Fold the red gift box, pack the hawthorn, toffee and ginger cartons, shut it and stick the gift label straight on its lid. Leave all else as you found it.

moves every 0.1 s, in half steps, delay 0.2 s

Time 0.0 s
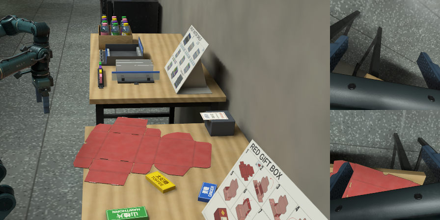C524 R390681653500600501453499588110e347635592 L371679730500600500453499588110e321633786

hold
R500496500 L500496500
R500484500e500482500 L500482500e500482500
R500466500e500466500 L500466500e500464500
R500452500e500454500 L500452500e500454500
R500444500e499450502 L500446500e499452498
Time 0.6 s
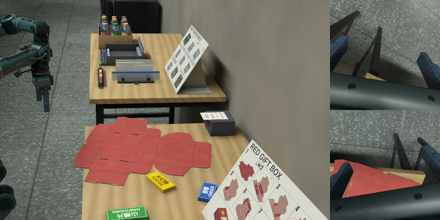C524 R390679653500600501453500588110e347634592 L371676730499600500453499588110e321632786

R500450500e498452501 L500450500e499454498
R500456500e500456500 L500456500e500458500
R500458500e500458500 L500458500e500458500
R500458500e500458500 L500458500e500458500
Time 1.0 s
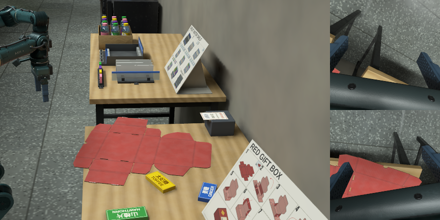C524 R390669653500600501453500588110e346624592 L371667730500600501453499588110e321622785

R500462500e500460500 L500462500e500460500
R500472500e501466498 L500472500e501464502
R500486500e501480498 L500486500e501478504
hold
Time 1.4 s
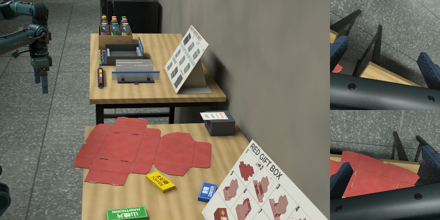C524 R390660653500600501453500588110e346615592 L371657730500600500453499588110e321614785

hold
hold
hold
hold
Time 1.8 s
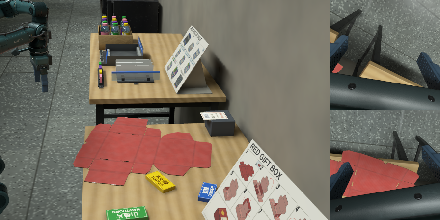C524 R390659653500600501453499588110e347613592 L371657730499600500453499588110e321611786

hold
R499502498500502500500
R500504494
R499506490502504501500e493510491
R499508488502506501500e491512490
R496512486502508501500e491514490
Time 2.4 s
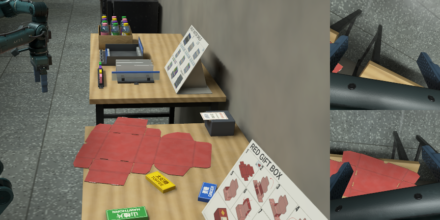C524 R390659653500600501454499589110e346614591 L371657730500600500453499588110e321611786

R496516486502508501500e491520488
R496518486504508501500e491522488
R497520488504508501500e490526486
R495522491505508503500e492528488
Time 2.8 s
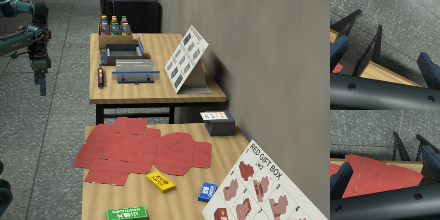C524 R389661650499600503458497591110e345617589 L371657730499600500453499588110e321611786

R494526493505508503500e495532489
R493528498505506505500e500536492
R492528502505506505500e503534495
R492530508505504505500e505536496
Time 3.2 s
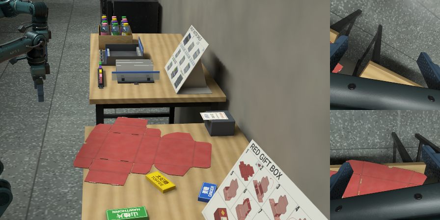C524 R389666648498600506463493593110e343623586 L371657730500600500453499588110e321611786

R494530514505502503500e510538499
R493530519503500503500e515538502
R494528522503498503500e518534503
R493524527502496501500e521530507
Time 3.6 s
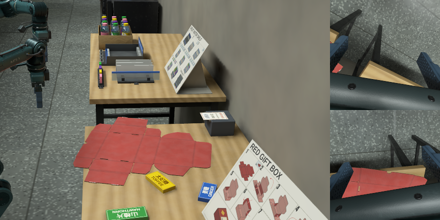C524 R387673649495599511467488594110e344630585 L371656730500600500453499588110e321611786

R493522529501496502500e524524510
R493520529500494500500e525520514
R494518531498494501500e525518514
R496514530498492499500e527516515
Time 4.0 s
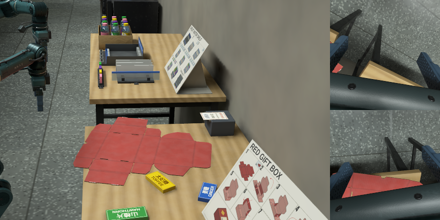C524 R386678654493599512465486593110e348637587 L371656730500600500453499588110e321611786

R497512528497492497500e527514515
R496510524495492497500e523500516 Le499500498
R496506522495494495500e523494516
R500502521493494496500e523488516 Le499498498
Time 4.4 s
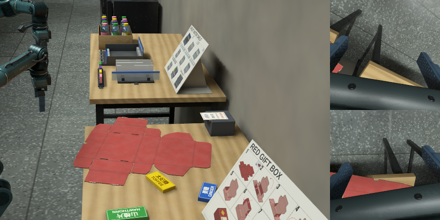C524 R385681660494599510460488591110e353640590 L371656730499600500453499588110e321610786

R499502519493494496500e521488517
R499502513493494496500e516490514 Le499498498
R498502509495496495500e511492511
R502500508495496495500e509490510
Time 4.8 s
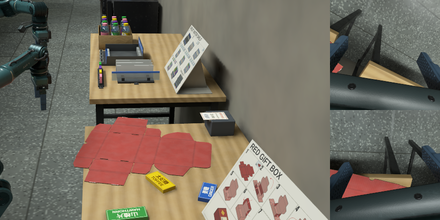C524 R384682665496600505456493590110e357639593 L371656730500600501453499588110e321610786

R502500506495496497500e508490506
R501500504497498497500
hold
R501500502498500499500
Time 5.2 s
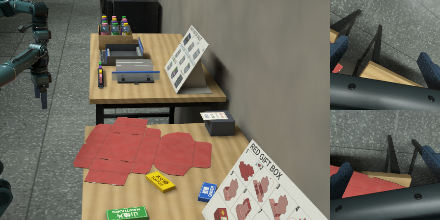C524 R385682666499600501453498588110e360637595 L371657730499600501453499588110e321610786

hold
hold
hold
B501500499
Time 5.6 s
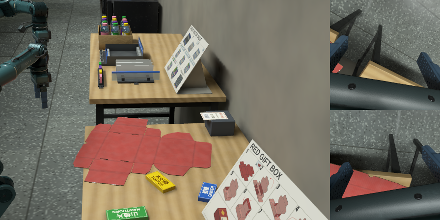C524 R385682667500600500453500588110e361636596 L371656730500600500453499588110e321610786

B506497493
B514491483
B524485470
B533479458
B541473448
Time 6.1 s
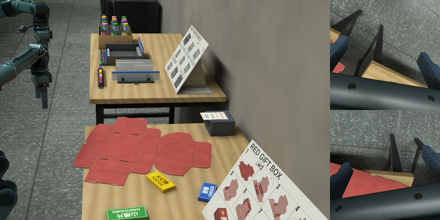C524 R385682665500600500454501589110e361636594 L372656729500600500454500589110e325610785

B548469440
B553465434
B556463430
B557461427
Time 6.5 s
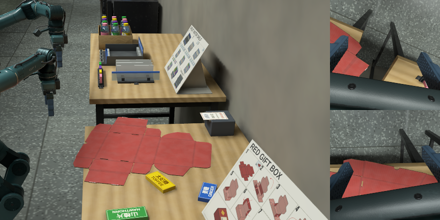C524 R399682646500600500468500595110e365636580 L396656711500600500468499595110e356610774

R499500498 B557461427
B556462429
B553465433
B548468438
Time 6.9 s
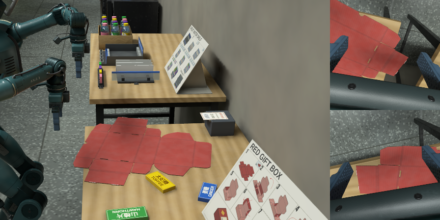C524 R414682617500600500488500599110e366636560 L424657681500600501489499599110e398610751

B541473447
B534478457
B526484467
B517490479
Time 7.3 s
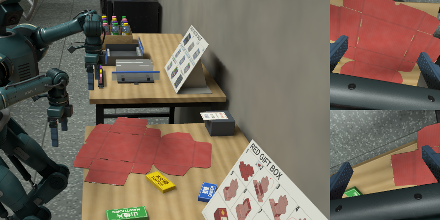C524 R421682589500600500506500600110e364636542 L443657650500600501507499600110e430610724

B507496491
hold
hold
hold
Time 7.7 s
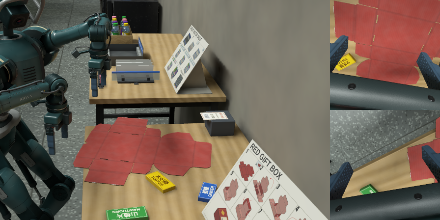C524 R423683578500600500513500599110e362636535 L449657638500600501514499599110e440610712

hold
hold
hold
R505512517500500500460 L497522534500500500460
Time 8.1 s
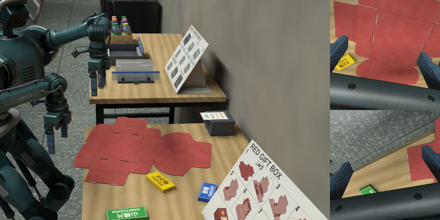C524 R422682579500600500513500599110e362636535 L448657639500600501513499599110e440610713

R510524535500500500460 L496544569500500500460
R513530546500500500460 L496562601500500500460
R513528546500500500460 L495566609500498500460e508530612
R512530544500498500460 L492572614500498500460e499532616
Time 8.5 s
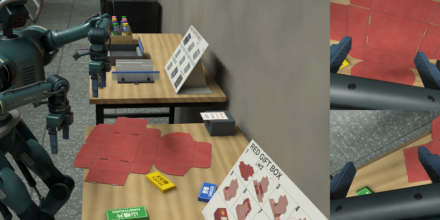C524 R424685583500600500513500599095e365636536 L448662648500600501513499599096e442612720

R512530544500498500460 L492570614500500500460e490536615
R512530544502500499460 L494572614501500502460e481540613
R512530544502500499460 L494570614501500502460e471540607
R512528544500500500460 L494570614500500500460e461540606
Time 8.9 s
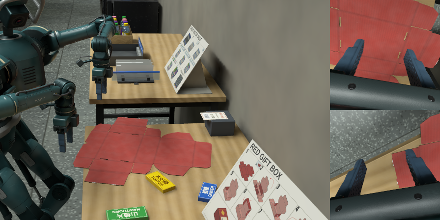C524 R426691591499600499512501599063e374637537 L447675669500600500513500599064e442619744

R512528544499500498460 L492572614500500500460
R512530544499500498464 L494572614502498499463
R512530542 L493568612
R511528541 L495558597
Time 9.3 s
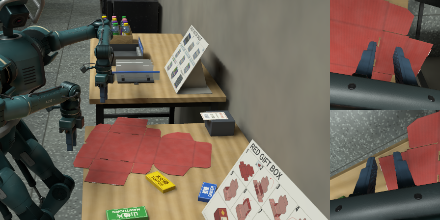C524 R429698602500600500513500599023e384638541 L445692695500600499513501599024e434628767

R510524537502498499500 L494546576
R506516523 L497526542
L500510515
hold
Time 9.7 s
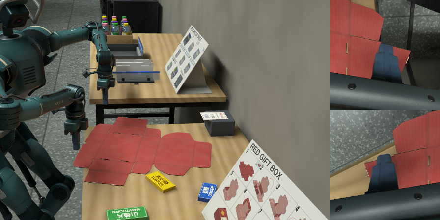C524 R431703610500600500512500599000e393640545 L444703714500600500512500599000e422636784

R500500500
R502506501 L499502496
R517540495e510508508 L500514471
R533576491 L503530441e552502448
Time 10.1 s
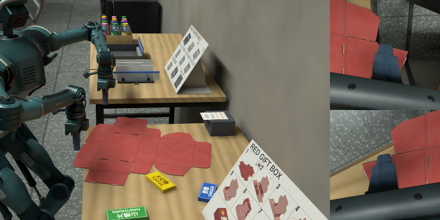C524 R431704610500600500512500599000e394641545 L444704714500600500512500599000e420636785

R532596489500498500500 L504544416
R521596492 L505548403500498500500
R508572498 L502554400
R502542499 L501556406
